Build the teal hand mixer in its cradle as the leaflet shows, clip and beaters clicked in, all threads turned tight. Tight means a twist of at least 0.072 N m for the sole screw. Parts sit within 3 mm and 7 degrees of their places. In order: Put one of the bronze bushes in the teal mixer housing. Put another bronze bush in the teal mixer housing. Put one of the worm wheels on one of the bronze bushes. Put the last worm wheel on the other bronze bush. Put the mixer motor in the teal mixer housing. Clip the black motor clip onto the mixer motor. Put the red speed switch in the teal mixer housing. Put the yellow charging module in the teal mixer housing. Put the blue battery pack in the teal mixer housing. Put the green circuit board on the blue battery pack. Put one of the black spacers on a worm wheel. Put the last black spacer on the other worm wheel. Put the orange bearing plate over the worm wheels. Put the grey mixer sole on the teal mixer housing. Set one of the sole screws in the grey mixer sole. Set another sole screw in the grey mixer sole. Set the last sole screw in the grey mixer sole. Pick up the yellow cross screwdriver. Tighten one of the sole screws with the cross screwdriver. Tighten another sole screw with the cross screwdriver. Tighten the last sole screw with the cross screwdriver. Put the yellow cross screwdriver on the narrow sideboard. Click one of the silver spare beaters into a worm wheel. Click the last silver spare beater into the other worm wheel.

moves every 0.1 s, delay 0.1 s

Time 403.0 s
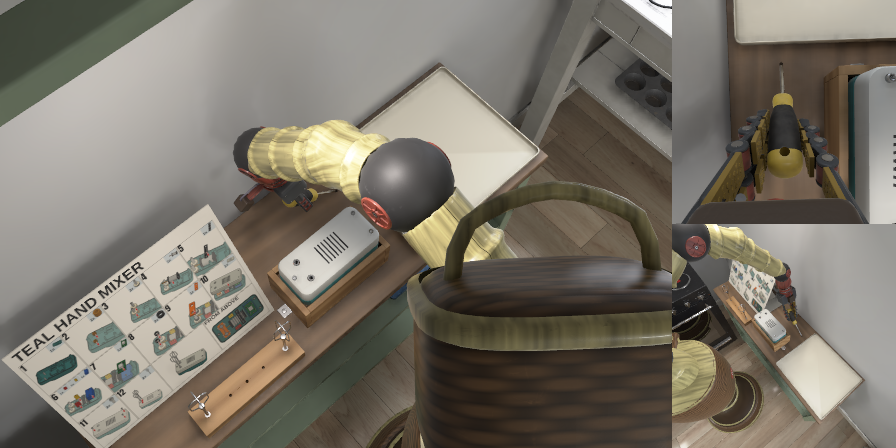C566 R476834415518597517568500427031e518692351

R494515491494500507500
R494515492494500507500
R495516493495500506500
R495516494496500506500
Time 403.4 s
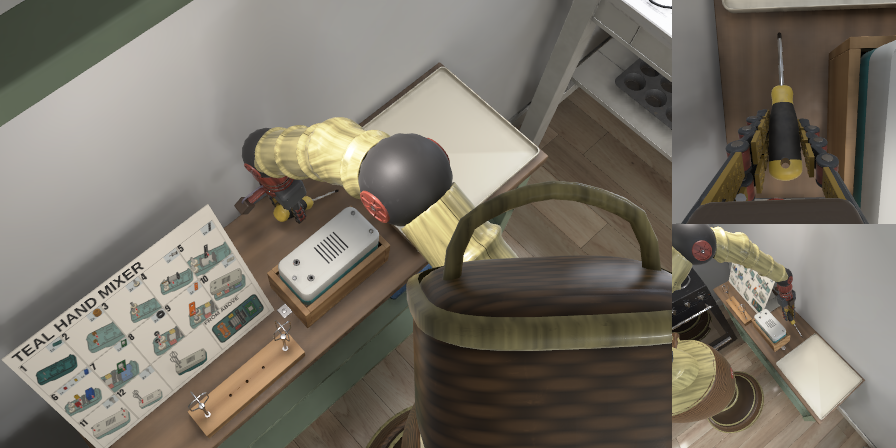C566 R473840412509599508568500427031e518695354

R496517494496500505500
R497517495497500504500
R497518495497500503500
R497518496498500503500
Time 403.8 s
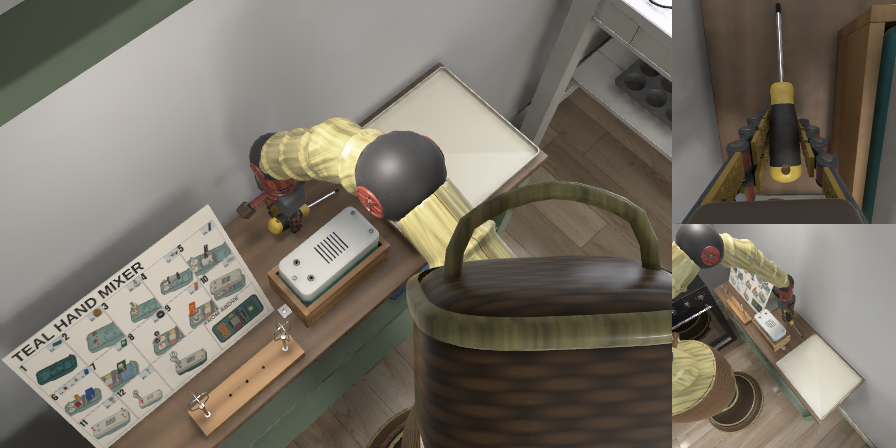C566 R471848410503600503568500427031e517699357

R498517497
R500516497499500502500
R500509498
R501502499
